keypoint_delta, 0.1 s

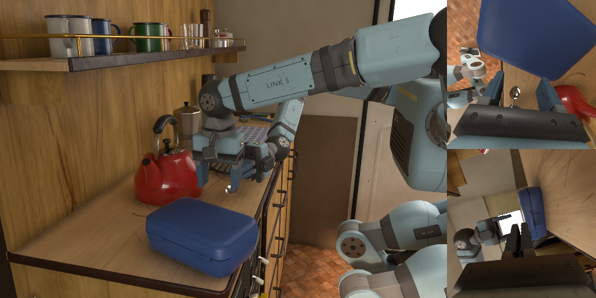R 34 319 837, -67 15 -73, 14 99 7, 4. L -10 281 689, 0 100 3, -95 0 32, 60. Camera 1212, 0 29 96, 100 0 0

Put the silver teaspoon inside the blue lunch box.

R500500499500505501499496500 L519505544500500497500500496
